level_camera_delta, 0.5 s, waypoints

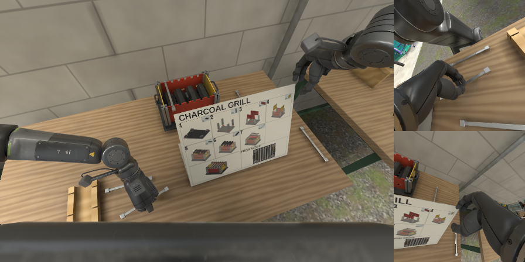R 299 354 379, 0 100 0, 9 0 100, 40, tips 15 19 124, 24 75 126, 6 74 125, -10 40 66, -22 39 60. L -175 630 107, 0 100 0, -56 0 83, 4, tips 15 -36 124, 24 -55 126, 6 -55 126, -9 -41 57, -22 -41 52. Base. Head 0 58. Camera 1457, 0 85 53, 100 0 0

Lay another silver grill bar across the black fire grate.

R500500500500500500501t500500500i500500500m500500500r500500499l500500500 L480440610500470500496t501490497i499504498m500504498r499497499l500500500 B500500500
